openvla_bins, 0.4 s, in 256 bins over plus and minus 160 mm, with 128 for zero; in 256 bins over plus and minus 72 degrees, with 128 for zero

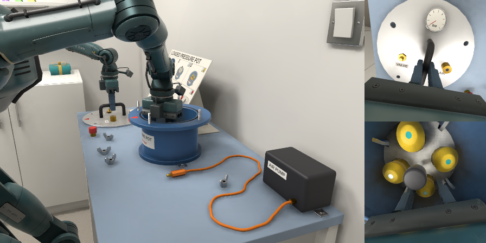R -59 51 913, -1 95 32, 91 14 -39, 51. L -292 -61 1274, 0 94 33, 35 31 -88, 14. Base. Camera 402, 0 -95 -32

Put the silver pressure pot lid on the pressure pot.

128 98 118 128 128 128 118 135 103 108 128 128 128 0 128 128 128
